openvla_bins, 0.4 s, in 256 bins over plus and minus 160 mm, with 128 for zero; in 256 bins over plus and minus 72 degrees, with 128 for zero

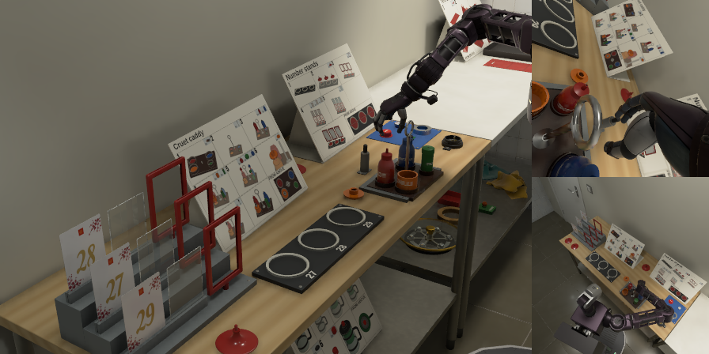R 362 -136 2097, 1 82 57, -99 7 -9, 39, tips 13 13 104, 20 65 105, 5 65 105, -8 34 55, -18 33 48. Base. Camera 926, -2 -90 -43

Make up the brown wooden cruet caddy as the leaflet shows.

70 166 96 128 136 132 125 128 128 128 128 128 128 128 128 128 128 128 128 128 128 129 128 128 128
